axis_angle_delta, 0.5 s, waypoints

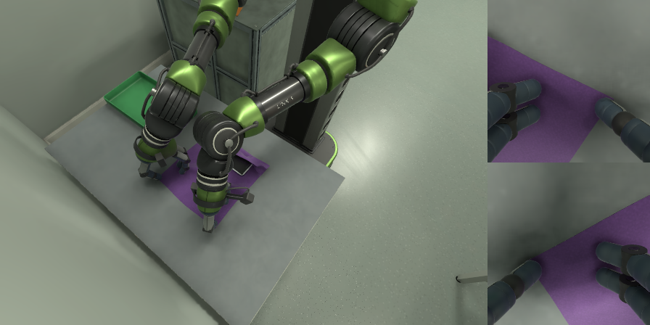R 606 -60 17, 0 1 -100, -90 43 1, 44, tips 0 -31 145, 12 30 147, -12 29 146. L 608 111 17, -1 0 -100, 91 41 -1, 43, tips 0 30 145, 12 -30 147, -12 -30 147. Base. Camera 730 287 619, -39 -30 -87, -62 78 0

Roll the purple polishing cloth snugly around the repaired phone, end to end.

right position: -0.1 0.0 -0.5; gripper: 2.9; thumb: 0.0 0.4 0.0; index: 0.0 -0.5 0.0; middle: 0.0 -0.4 0.0
left position: -0.2 -0.1 -0.5; rotation: -0.39 0.91 0.15 0.1; gripper: 2.8; thumb: 0.0 -0.4 0.0; index: 0.0 0.5 0.0; middle: 0.0 0.5 0.0
